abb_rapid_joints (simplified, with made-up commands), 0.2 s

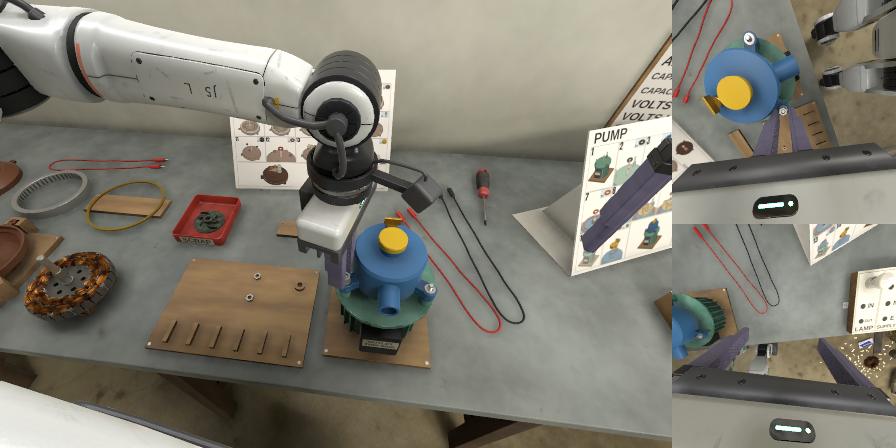R joints 102 57 -83 103 -80 105 -126, 441 -287 278, 0 0 -100, -11 -99 0, 128. L joints 102 29 -99 113 -81 83 -15, 384 78 184, 0 0 -100, -99 13 0, 18. Torso joints 372. Base. Head 15 48. Camera 146 21 560, 65 17 -74, 26 -97 0
T_ROB_R: MoveAbsJ [101.5,56.7,-82.9,102.8,-79.7,104.7,-125.5], v10, fine, tool0;
T_ROB_R: g_MoveTo 127.8;
T_ROB_L: MoveAbsJ [102.4,28.5,-98.7,112.6,-81.0,83.3,-14.8], v10, fine, tool0;
T_ROB_L: g_MoveTo 18.0;
Set_torso [372.4];
Set_base [0.0,0.0,0.0];
Set_head [15.1,47.9];

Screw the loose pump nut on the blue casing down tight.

T_ROB_L: MoveAbsJ [103.3,28.6,-99.6,113.4,-80.6,82.5,12.9], v20, fine, tool0;
Set_head [15.3,47.8];
